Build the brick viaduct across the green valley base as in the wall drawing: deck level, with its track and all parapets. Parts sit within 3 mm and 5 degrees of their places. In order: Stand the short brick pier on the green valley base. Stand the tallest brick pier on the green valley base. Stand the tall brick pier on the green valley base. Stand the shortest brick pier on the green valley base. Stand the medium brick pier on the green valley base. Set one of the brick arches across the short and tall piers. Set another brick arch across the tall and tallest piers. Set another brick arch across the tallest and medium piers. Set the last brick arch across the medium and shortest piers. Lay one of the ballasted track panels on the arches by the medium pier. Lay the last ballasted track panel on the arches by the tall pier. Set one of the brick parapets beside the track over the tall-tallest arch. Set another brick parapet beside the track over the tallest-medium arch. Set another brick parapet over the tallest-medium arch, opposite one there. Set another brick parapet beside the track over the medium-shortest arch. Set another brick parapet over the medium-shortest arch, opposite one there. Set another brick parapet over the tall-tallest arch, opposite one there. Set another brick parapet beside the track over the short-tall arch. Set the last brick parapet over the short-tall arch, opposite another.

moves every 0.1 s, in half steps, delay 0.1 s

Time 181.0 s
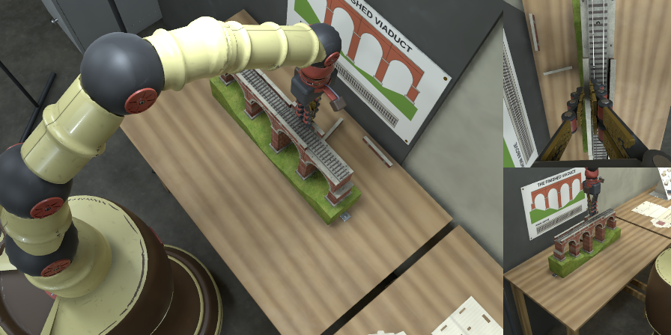C568 R527760392501600500421501438009e450639342

R494514503
R497508500
R499504499
R499504499
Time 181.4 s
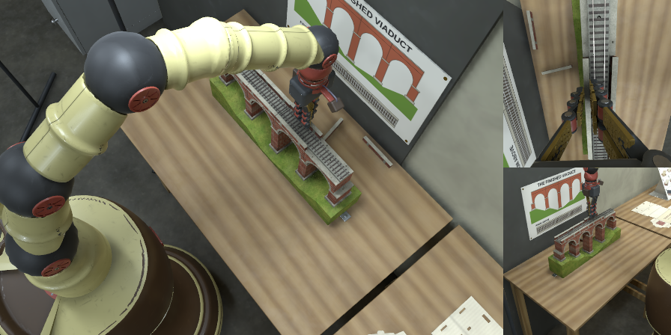C568 R526764393501600500421501438009e451640343

R499502499
R500502497
hold
hold
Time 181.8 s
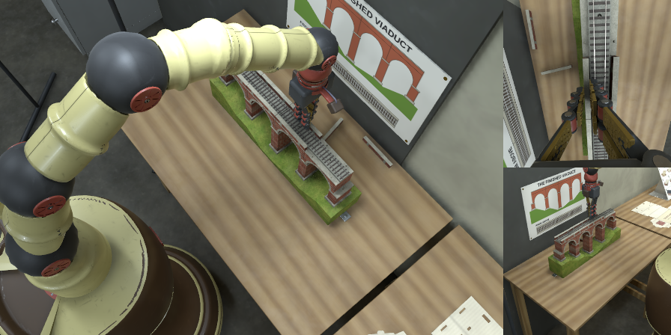C568 R526765393501600500421501438009e451640343

R497498497500500500510
R497498497500500500508
hold
hold
hold
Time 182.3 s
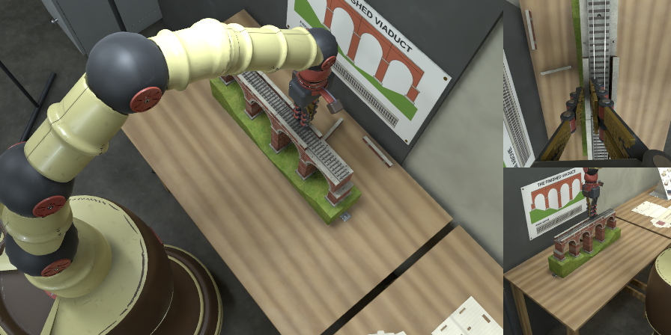C568 R526765393501600500421501438014e451640343

hold
R500494497
R501484499500502500500
R503472500500504500505
R504464502500510500500
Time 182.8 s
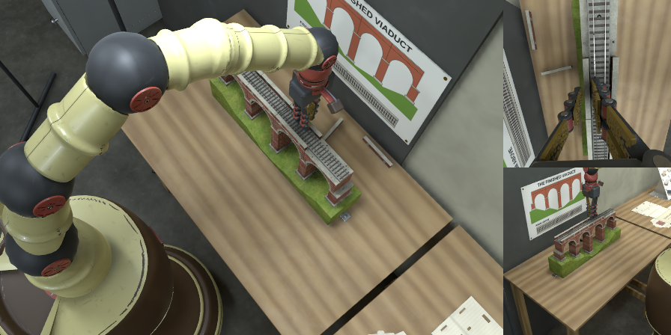C568 R526764393501600500421501439017e451640343

R508466506500518500500
R514478509500528500500
R519492512501534501500
R521498514501536501500
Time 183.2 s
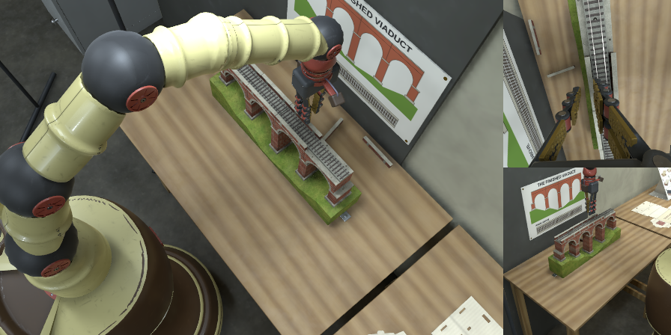C568 R528758395501600500413501450022e451639343

R521498511500536500500
R519496512501536499500
R518498511501536499500
R518504511500536500500
